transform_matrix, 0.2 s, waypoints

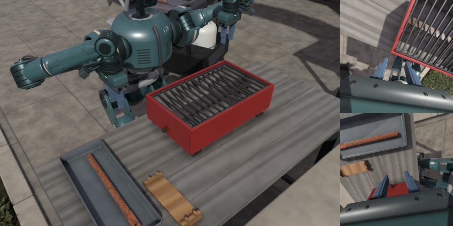R 343 -314 223, 1 1 -100, -100 1 -1, 42. L 288 262 260, -1 -1 -100, 17 -99 0, 46. Base. Camera 1074 -653 799, -62 47 -62, 62 79 -2
right matrix: -0.006 -1.000 0.006 0.343 -1.000 0.006 0.006 -0.314 -0.006 -0.006 -1.000 0.223; gripper: 0.042
left matrix: 0.986 0.169 -0.009 0.288 0.169 -0.986 -0.006 0.262 -0.010 0.005 -1.000 0.260; gripper: 0.046
base: 0.000 0.000 0.000

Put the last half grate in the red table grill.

done
